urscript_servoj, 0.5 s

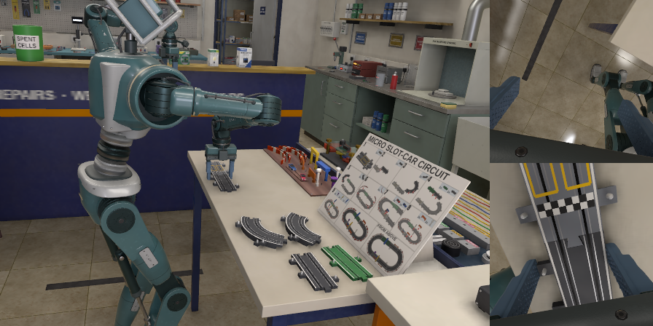R joints 85 20 -111 111 -103 70 18, 347 -33 6, 0 1 -100, 97 -25 0, 74. L joints 13 128 -9 108 128 -85 9, 326 445 320, 0 0 -100, 0 -100 0, 110. Torso joints 432. Base. Camera -359 -1364 581, 49 81 -33, 86 -50 6
servoj([1.4883, 0.3450, -1.9419, 1.9297, -1.7936, 1.2212, 0.3224]) # right
rq_move(84) # right
servoj([0.2236, 2.2422, -0.1526, 1.8769, 2.2288, -1.4850, 0.1488]) # left
rq_move(0) # left
set_torso([0.432])
set_base([0.000, 0.000, 0.0000])

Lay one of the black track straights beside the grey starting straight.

servoj([1.5073, 0.3541, -1.9243, 1.9461, -1.7652, 1.2358, 0.3127]) # right
rq_move(64) # right
servoj([0.2256, 2.2421, -0.1537, 1.8778, 2.2287, -1.4852, 0.1489]) # left
